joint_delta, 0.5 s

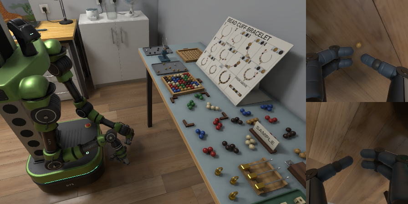R joints -7 -18 124 -34 -85 -121, 377 -246 224, 0 1 -100, -58 82 0, 13, tips 0 -16 129, 12 14 130, -12 14 130. L joints -31 8 65 -41 -72 -85, 466 63 30, -1 -1 -100, 63 78 -2, 12, tips 0 15 129, 12 -14 131, -12 -14 130. Torso joints 18. Base. Camera 398 -950 1308, 20 75 -63, 97 -26 0

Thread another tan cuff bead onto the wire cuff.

R500500500500500500501t500500500i500500500m500500500 L502491500498548456500t500500500i500500500m500500500 B500500500
